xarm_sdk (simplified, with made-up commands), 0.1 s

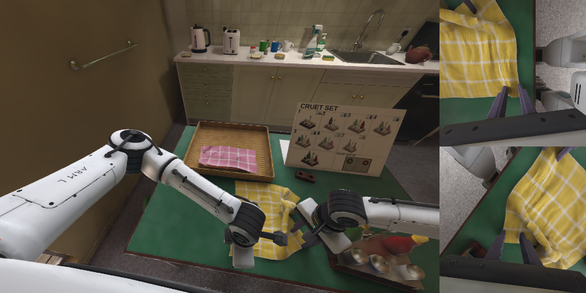R 322 -240 13, 1 0 -100, 84 54 0, 38. L 257 -28 13, 0 -1 -100, -99 -11 0, 28. Base. Head 9 46. Camera 149 13 595, 69 11 -72, 16 -99 0
right.set_servo_cartesian([321.7, -239.8, 13.3, 179.8, 0.4, 122.6])
right.set_gripper_position(253)
left.set_servo_cartesian([257.0, -28.4, 13.3, -179.9, -0.3, -83.6])
left.set_gripper_position(185)
base.move(0.0, 0.0, 0.0)
head.move(9.2, 45.7)

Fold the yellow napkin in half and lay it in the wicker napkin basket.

right.set_servo_cartesian([319.5, -238.2, 11.3, 179.7, 0.1, 122.6])
right.set_gripper_position(186)
left.set_servo_cartesian([257.5, -25.3, 10.3, -179.9, -0.2, -83.6])
left.set_gripper_position(119)
base.move(-0.1, 0.1, 0.0)
head.move(9.3, 45.7)
